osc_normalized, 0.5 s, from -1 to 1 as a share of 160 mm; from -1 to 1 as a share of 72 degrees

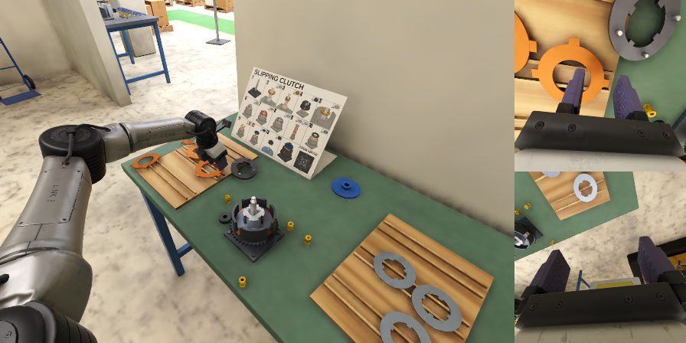R 534 1 437, 0 0 -100, 0 -100 0, 94. L 439 732 64, 25 7 -96, 26 -97 0, 41. Base. Camera 204 72 614, 39 65 -65, 86 -52 0

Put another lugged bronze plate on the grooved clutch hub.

[0.000, 0.000, 0.000, 0.000, 0.000, 0.000, -1.00, -0.008, -0.024, -0.186, -0.001, 0.001, 0.009, 0.13, 0.000, 0.000, 0.000]
